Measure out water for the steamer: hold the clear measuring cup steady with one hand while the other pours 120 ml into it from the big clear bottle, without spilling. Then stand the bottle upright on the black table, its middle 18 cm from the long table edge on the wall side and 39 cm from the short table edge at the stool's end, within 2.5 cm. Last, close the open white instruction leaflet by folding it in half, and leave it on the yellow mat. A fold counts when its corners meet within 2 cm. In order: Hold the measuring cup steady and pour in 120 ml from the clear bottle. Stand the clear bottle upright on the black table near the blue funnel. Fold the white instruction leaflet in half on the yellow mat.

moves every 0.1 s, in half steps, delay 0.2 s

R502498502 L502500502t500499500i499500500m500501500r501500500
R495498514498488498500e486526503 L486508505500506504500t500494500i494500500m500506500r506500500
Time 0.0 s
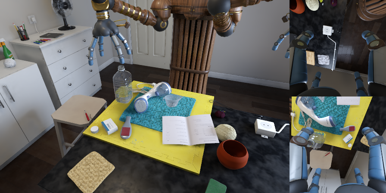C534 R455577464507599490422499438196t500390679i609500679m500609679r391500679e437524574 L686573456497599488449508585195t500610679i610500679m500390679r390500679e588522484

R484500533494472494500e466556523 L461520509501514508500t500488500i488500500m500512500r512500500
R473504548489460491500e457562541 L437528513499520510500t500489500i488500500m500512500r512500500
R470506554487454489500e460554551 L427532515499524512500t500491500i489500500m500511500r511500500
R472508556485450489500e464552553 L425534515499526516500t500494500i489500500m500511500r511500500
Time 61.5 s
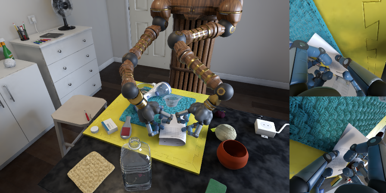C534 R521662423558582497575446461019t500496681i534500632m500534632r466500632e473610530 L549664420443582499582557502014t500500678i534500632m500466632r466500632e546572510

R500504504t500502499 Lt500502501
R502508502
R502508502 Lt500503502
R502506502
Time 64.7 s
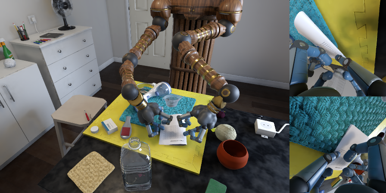C534 R521664424558582497575446461015t500500678i534500632m500534632r466500632e473610530 L549659408443582498582557502015t500500679i534500632m500466632r466500632e552570502

L502530502e509520489
L502516502
L502492502
L500468502
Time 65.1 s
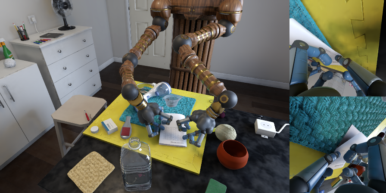C534 R521664423558582497575446461014t500500679i534500632m500534632r466500632e473610530 L549666408443582499582557502013t500498678i534500632m500466632r466500632e552574501

L501454508t500502501
Rt500496502 L503452520e491474509
Re510494493 L507464542e484474523
L511480569e473482538
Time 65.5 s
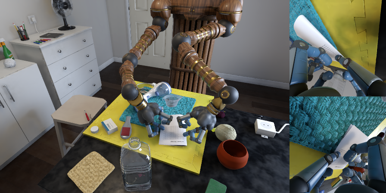C534 R521664423558582497575446461014t500500679i534500632m500534632r466500632e473610530 L549659409443582498582557502015t500500679i534500632m500466632r466500632e551572502

L514496585e467492548
L514502587e469496548
L511514567
L507530536
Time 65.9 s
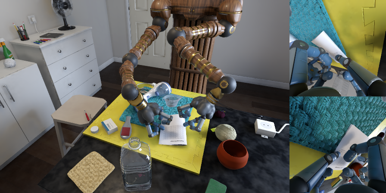C534 R521664424558582497575446461014t500500678i534500632m500534632r466500632e473611530 L551656424443582498582558502015t500501679i534500632m500466632r466500632e545566511

L505538512
L502536502
L502524502
L502512502
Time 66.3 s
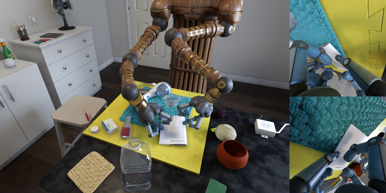C534 R521664423558582497575446461014t500500679i534500632m500534632r466500632e473610530 L552662431443582498582557502015t500500679i534500632m500466632r466500632e542569517

L500492502
L500472502t500501500e500484498
Re509494491 L500460506e500474502
L503460516e495476510
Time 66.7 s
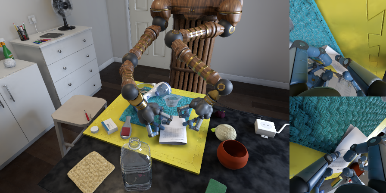C534 R521664423558582497575446461014t500500679i534500632m500534632r466500632e473610530 L552663431443582499582557502014t500500679i534500632m500466632r466500632e542571516

L506474534e491488517
L510488549e486494527
L509508547e489504521
L506528530e496518506
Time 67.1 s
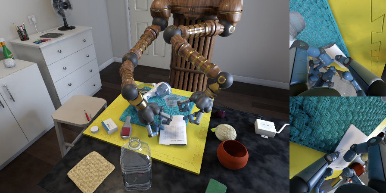C534 R521664423558582497575446461015t500500679i534500632m500534632r466500632e473610530 L553656436443582498582557502015t500500678i534500632m500466632r466500632e540566520

L503534510
L502536502
L502524500
L502512502
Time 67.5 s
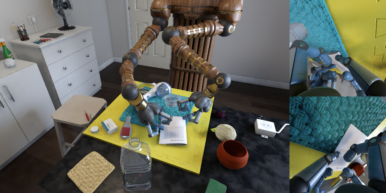C534 R521664423558582497575446461014t500500679i534500632m500534632r466500632e473610530 L554662441443582499582557502015t500500678i534500632m500466632r466500632e538568523

L502494502
Rt500496502 L500472502t500500501
Re507498491 L504458500e502476498
L510452495e504472494
